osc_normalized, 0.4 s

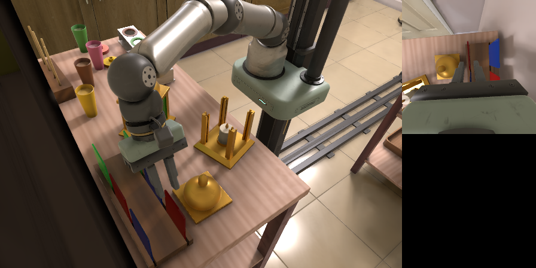R 679 367 133, 0 40 -92, 100 1 0, 22. Camera 824 664 632, -41 -55 -73, -82 57 3

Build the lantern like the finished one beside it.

[-0.002, 0.029, -0.066, 0.000, 0.000, 0.000, 0.59]
